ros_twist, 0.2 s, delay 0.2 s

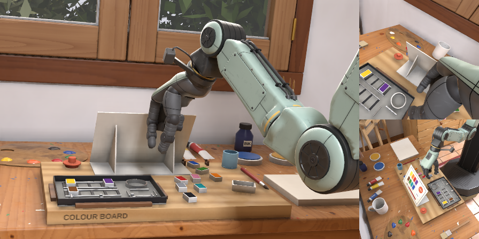R 659 -2 129, -3 22 -97, 98 -20 -7, 20, tips 19 29 149, 20 84 150, 8 53 89, -14 48 80. Base. Camera -205 643 397, 76 -62 -20, -61 -79 9

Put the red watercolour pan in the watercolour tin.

twist: {linear: {x: -0.002, y: -0.173, z: -0.085}, angular: {x: 0.59, y: -0.22, z: 0.08}}
gripper: {position: 0.020}
thumb: {thumb_x: 0.000, thumb_y: 0.000, thumb_z: 0.000}
index: {index_x: 0.000, index_y: 0.000, index_z: 0.000}
middle: {middle_x: 0.000, middle_y: 0.000, middle_z: 0.000}
ring: {ring_x: 0.000, ring_y: 0.000, ring_z: 0.000}
cmd_vel: {linear: {x: 0.000, y: 0.000}, angular: {z: 0.00}}
